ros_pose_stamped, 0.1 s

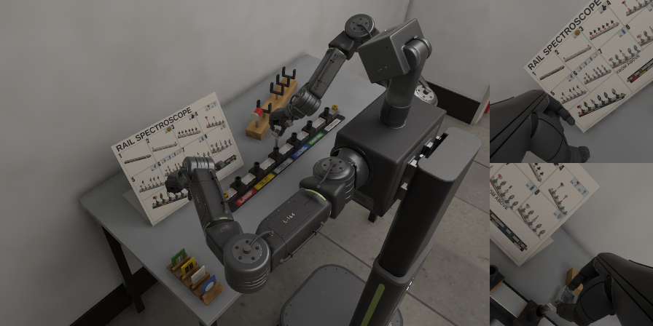R 454 -52 158, 3 -1 -100, 100 1 3, 8, tips 13 24 105, 13 54 105, 5 37 53, -8 36 47, -18 35 43. L 439 393 210, 1 0 -100, -100 0 -1, 21, tips 13 -16 105, 13 -63 106, 5 -37 62, -8 -34 55, -18 -33 50. Base. Camera -226 840 1113, 48 -52 -71, -73 -68 -1
right_pose: {position: {x: 0.4535, y: -0.0523, z: 0.1576}, orientation: {x: 0.703, y: 0.711, z: 0.007, w: 0.014}}
right_gripper: {position: 0.0085}
right_thumb: {thumb_x: 0.0126, thumb_y: 0.0243, thumb_z: 0.1046}
right_index: {index_x: 0.0127, index_y: 0.0536, index_z: 0.1052}
right_middle: {middle_x: 0.0052, middle_y: 0.0372, middle_z: 0.0530}
right_ring: {ring_x: -0.0081, ring_y: 0.0361, ring_z: 0.0469}
right_little: {little_x: -0.0184, little_y: 0.0351, little_z: 0.0428}
left_pose: {position: {x: 0.4391, y: 0.3927, z: 0.2097}, orientation: {x: -0.707, y: 0.707, z: -0.003, w: 0.001}}
left_gripper: {position: 0.0211}
left_thumb: {thumb_x: 0.0131, thumb_y: -0.0160, thumb_z: 0.1045}
left_index: {index_x: 0.0129, index_y: -0.0629, index_z: 0.1057}
left_middle: {middle_x: 0.0051, middle_y: -0.0366, middle_z: 0.0622}
left_ring: {ring_x: -0.0080, ring_y: -0.0341, ring_z: 0.0551}
left_little: {little_x: -0.0178, little_y: -0.0328, little_z: 0.0501}
base: {forward: 0.0000, left: 0.0000, turn_left: 0.000}

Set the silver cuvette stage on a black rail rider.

right_pose: {position: {x: 0.4535, y: -0.0524, z: 0.1504}, orientation: {x: 0.703, y: 0.711, z: 0.008, w: 0.017}}
right_gripper: {position: 0.0000}
right_thumb: {thumb_x: 0.0141, thumb_y: 0.0389, thumb_z: 0.0997}
right_index: {index_x: 0.0152, index_y: 0.0386, index_z: 0.1002}
right_ring: {ring_x: -0.0082, ring_y: 0.0358, ring_z: 0.0471}
right_little: {little_x: -0.0179, little_y: 0.0343, little_z: 0.0435}
left_pose: {position: {x: 0.4392, y: 0.3929, z: 0.2097}, orientation: {x: -0.707, y: 0.707, z: -0.003, w: 0.001}}
left_gripper: {position: 0.0212}
left_thumb: {thumb_x: 0.0129, thumb_y: -0.0161, thumb_z: 0.1045}
left_index: {index_x: 0.0129, index_y: -0.0624, index_z: 0.1057}
left_middle: {middle_x: 0.0051, middle_y: -0.0364, middle_z: 0.0622}
left_little: {little_x: -0.0180, little_y: -0.0332, little_z: 0.0496}
base: {forward: 0.0001, left: 0.0000, turn_left: 0.000}
